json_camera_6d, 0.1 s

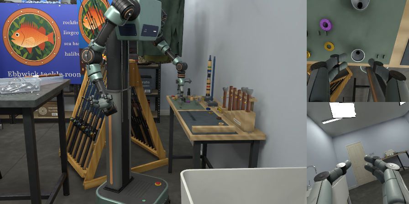R -266 -18 1275, -8 -25 -97, -96 27 1, 31, tips 0 -25 145, 12 23 147, -12 23 147. L 217 -47 2106, -2 98 22, 7 22 -97, 50, tips 0 34 145, 12 -33 147, -12 -33 146. Base. Camera 496, 1 -97 -22
{"right": {"position": [-0.266, -0.018, 1.275], "rotation": [-0.253, -0.932, 0.258, -0.964, 0.265, 0.012], "gripper": 0.031, "thumb": [0.000, -0.025, 0.145], "index": [0.012, 0.023, 0.147], "middle": [-0.012, 0.023, 0.147]}, "left": {"position": [0.217, -0.047, 2.106], "rotation": [0.997, -0.001, 0.071, 0.069, 0.222, -0.973], "gripper": 0.050, "thumb": [0.000, 0.034, 0.145], "index": [0.012, -0.033, 0.147], "middle": [-0.012, -0.033, 0.146]}, "base": [0.000, 0.000, 0.000]}

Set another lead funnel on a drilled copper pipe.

{"right": {"position": [-0.266, -0.019, 1.275], "rotation": [-0.253, -0.932, 0.258, -0.964, 0.265, 0.012], "gripper": 0.031, "thumb": [0.000, -0.025, 0.145], "index": [0.012, 0.024, 0.147], "middle": [-0.012, 0.023, 0.147]}, "left": {"position": [0.218, -0.046, 2.105], "rotation": [0.998, 0.000, 0.069, 0.067, 0.221, -0.973], "gripper": 0.050, "thumb": [0.000, 0.034, 0.146], "index": [0.012, -0.033, 0.147], "middle": [-0.012, -0.032, 0.146]}, "base": [0.000, 0.000, 0.000]}
